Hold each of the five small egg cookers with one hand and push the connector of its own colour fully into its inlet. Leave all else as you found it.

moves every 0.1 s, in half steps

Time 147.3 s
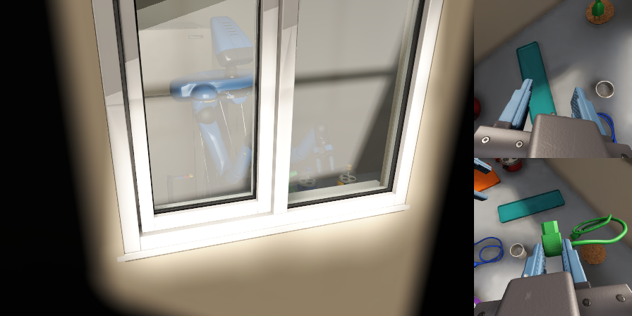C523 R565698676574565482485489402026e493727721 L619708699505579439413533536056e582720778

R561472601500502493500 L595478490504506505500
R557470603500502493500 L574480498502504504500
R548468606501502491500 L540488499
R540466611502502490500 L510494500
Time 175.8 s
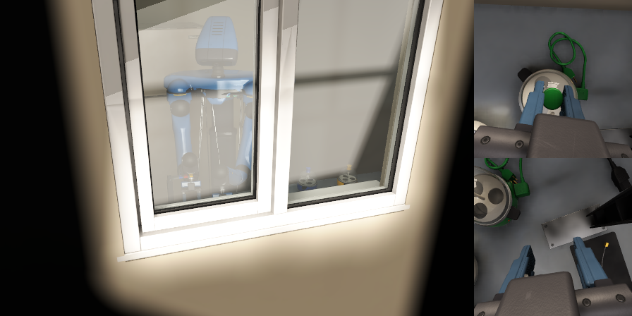C523 R448739661506591459401500487057e431730750 L487741633507582443401500489026e510726734

hold
hold
hold
hold
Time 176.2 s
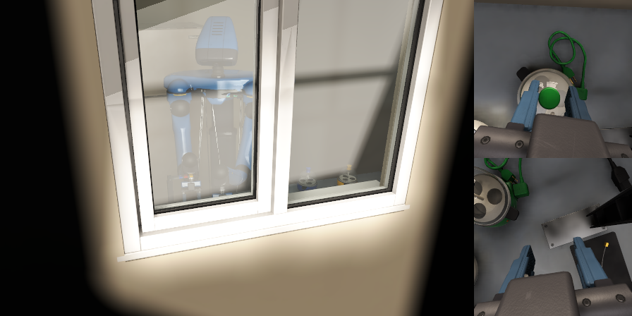C523 R448739661506591459401500487057e431730750 L487741633507582444401501489045e510726734

L501502498
L502500501500502500509
L501482513500512500500
L501460527502526501500
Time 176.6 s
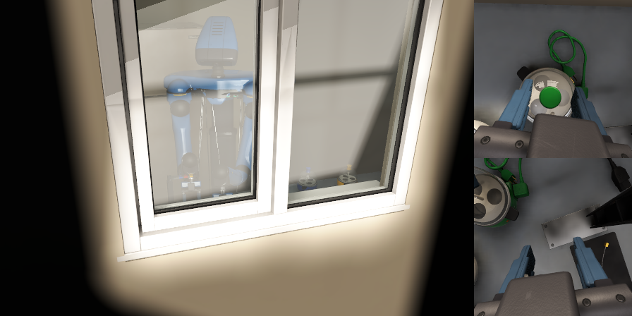C523 R448739661506591459401500487057e431730750 L487740634505582444400501493056e510727734

L503460527502546501500
L505474518503566499500
L507486507503576499500
L507494500502578501500
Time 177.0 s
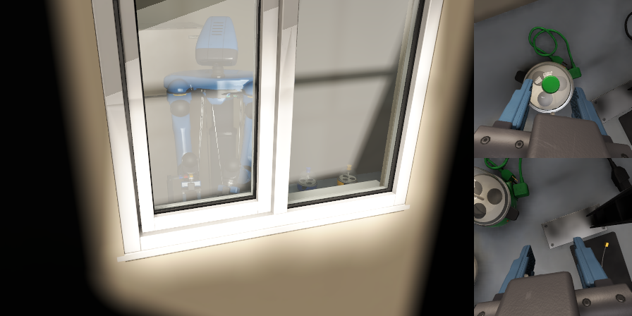C523 R448739661506591459401500486057e431730750 L488734638480583449407501537056e516728734

L508498496500580500500
L507498493500580500500
L506498492500580500500
L506498492502580501500
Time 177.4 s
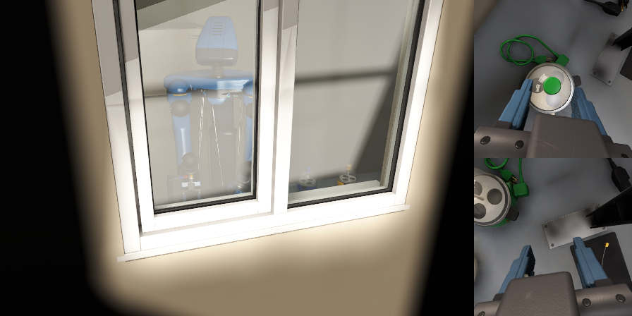C523 R448739661506591459401500487057e431730750 L489734637454583470446500584056e523722725

L507496490502578501500
L508492488500578500500
L506488492499568502500
L507486497499556504500
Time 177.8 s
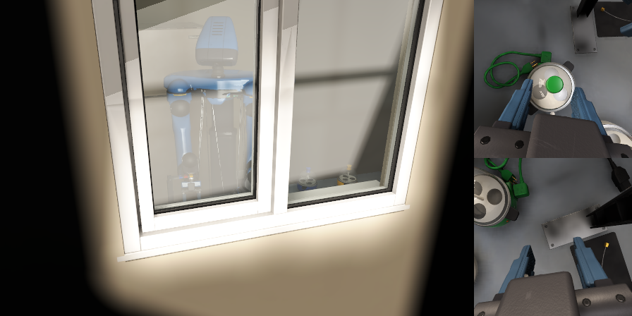C523 R448739661506591459401500487057e431730750 L491732635444583501500499600056e526708710

L504490501501534503500
L502494501500512500500
hold
hold
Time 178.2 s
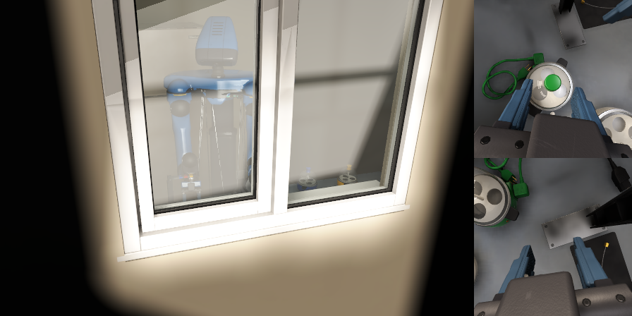C523 R448739661506591459401500487057e431730750 L491731635444582510516499599056e527702706

L489520502497498501500
L478538504497498501491
L474540506
L475534505
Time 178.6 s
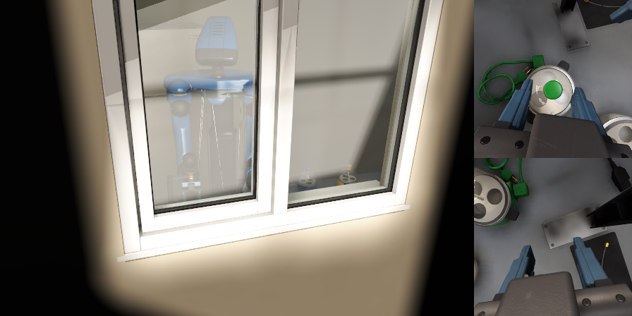C523 R448739661506591459401500487057e431730750 L487737635444582508515500599056e525705709

L481526504
L489518502
L494508501
L499502502
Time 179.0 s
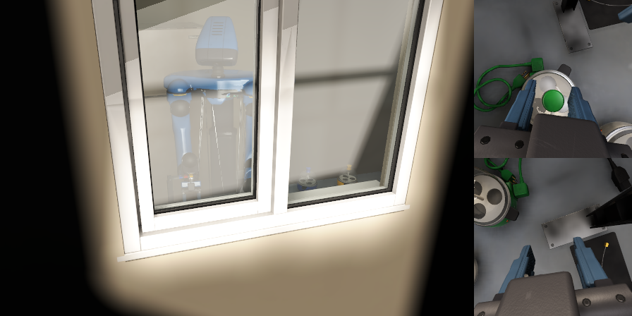C523 R448739661506591459401500487057e431730750 L484742636444582508515500599047e523707710

hold
L502498501500500500460
L500498500500500500460
L500500500500500500460
hold
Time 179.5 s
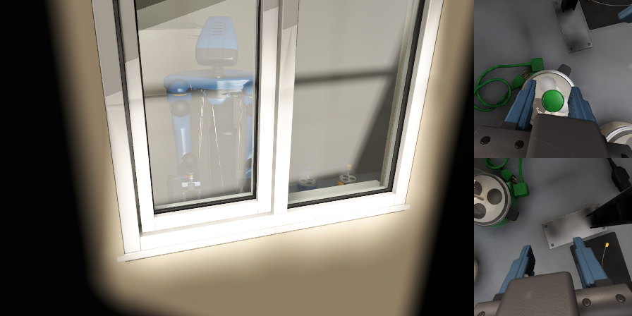C523 R448739661506591459401500487057e431730750 L484742636444582508515500599043e523707710

hold
L500502500500500500464
hold
hold
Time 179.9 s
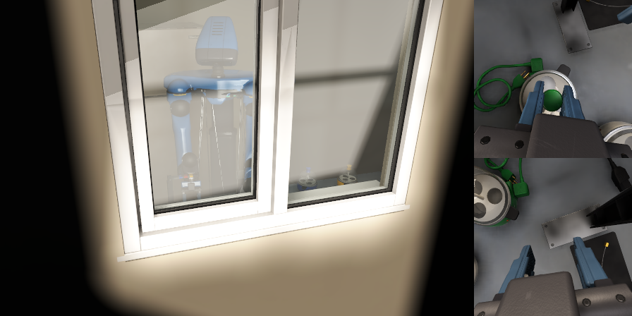C523 R448739661506591459401500487057e431730750 L484741636443582508515500599026e523706709

hold
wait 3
L491500496500496500500
L479494488500490500500
L459494474500478500500
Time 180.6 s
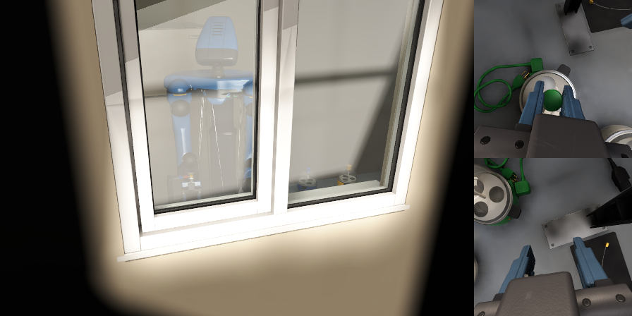C523 R449739661506591459401500487057e431730750 L483741635443582507511500599026e522706709

L443494463499468502500
L429494455499462502500
L422494448500458500500
L418494446500454500500
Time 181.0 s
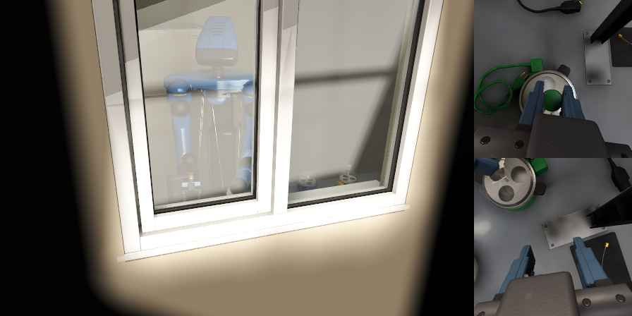C523 R448739661506591459401500487057e431730750 L468741625444582491484500599026e515703708

L421494445497454501500
L429494451497460501500
L438494459499464502500
L456498472499474502500
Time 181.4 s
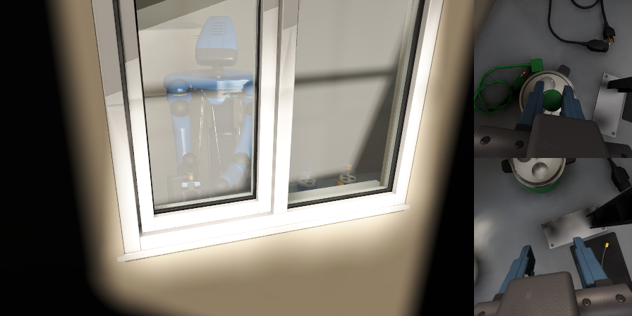C523 R448739661506591459401500487057e431730750 L452741614449582473454500589026e505696706

L475502483500486500500
L491504492500494500500
L497508498
hold
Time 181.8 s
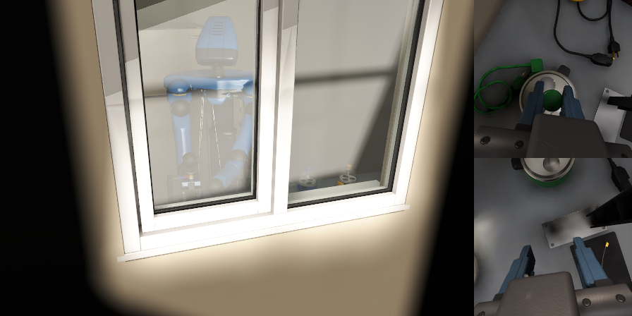C523 R449739661506591459401500486057e431730750 L449741611451582470448500586026e503692705

hold
hold
L500508500500500500521
hold
hold
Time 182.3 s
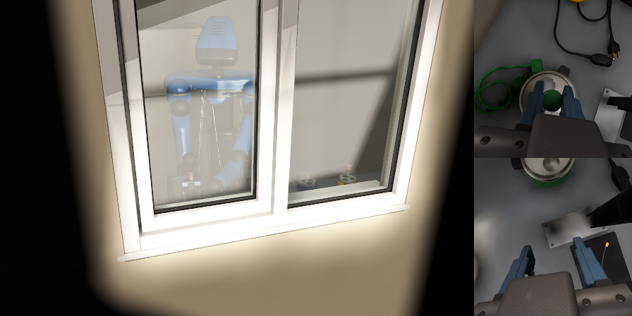C523 R448739661506591459401500487057e431730751 L449741611450581470448500586026e503693705

hold
hold
L498504499
hold
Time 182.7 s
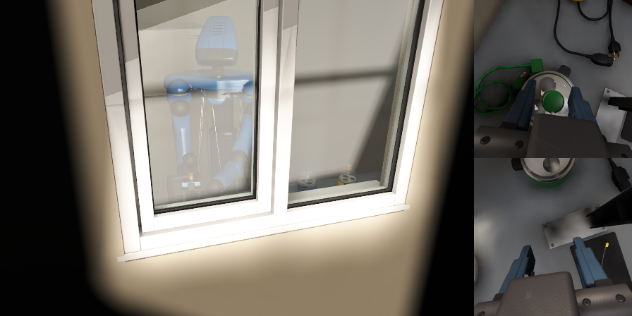C523 R448739661506591459401500487057e431730750 L449742611451582470448500586047e503693705

hold
R500496514 L508486503498500499509
R499488540 L519458508
R499486543 L531426512498494499500
